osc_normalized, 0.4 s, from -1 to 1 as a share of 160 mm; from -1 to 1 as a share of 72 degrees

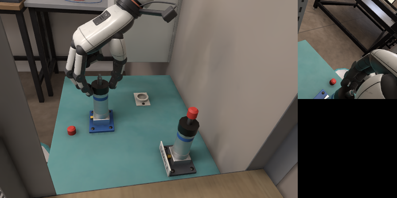R 580 -123 134, 0 1 -100, -91 -42 -1, 42, tips 21 35 177, 34 98 178, 9 98 178, -15 61 80, -31 59 72. Camera 663 -579 450, 8 79 -61, 99 -2 11

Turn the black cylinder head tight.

[-0.005, -0.003, -0.004, 0.000, 0.001, 0.097, 0.24, 0.001, -0.026, -0.001, 0.000, 0.028, -0.001, 0.000, 0.027, -0.001, 0.009, -0.029, 0.041, 0.001, -0.010, 0.032]
